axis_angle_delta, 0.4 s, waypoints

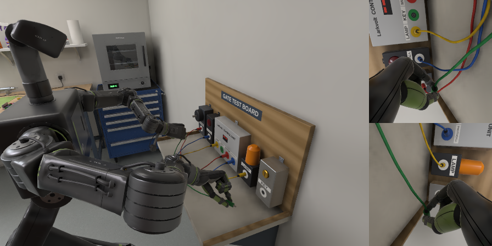R 524 -261 67, 40 -66 -64, 86 51 1, 2, tips 15 34 124, 17 58 126, 6 44 64, -10 41 57, -22 40 52. L 517 203 68, 41 65 -64, -85 53 0, 1, tips 15 -35 125, 17 -58 126, 6 -44 64, -9 -41 57, -21 -40 52. Base. Camera 250 -684 585, 28 86 -42, 94 -33 -4

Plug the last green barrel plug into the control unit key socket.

right position: 2.4 -0.3 1.6; rotation: -0.01 0.01 1.00 16.8; gripper: 0.0; thumb: 0.3 2.3 -0.9; index: 0.3 -2.3 -1.0; middle: 0.0 0.1 -0.2; ring: -0.1 0.2 -0.1; little: 0.0 0.1 -0.1
left position: 2.7 -6.2 1.5; rotation: 0.01 0.01 -1.00 16.5; gripper: 0.0; thumb: 0.2 -1.5 -0.5; index: 0.0 1.4 -0.5; middle: 0.0 -0.1 -0.1; ring: -0.1 -0.1 -0.1; little: 0.0 -0.1 -0.1
base: 0.0 0.0 0.0
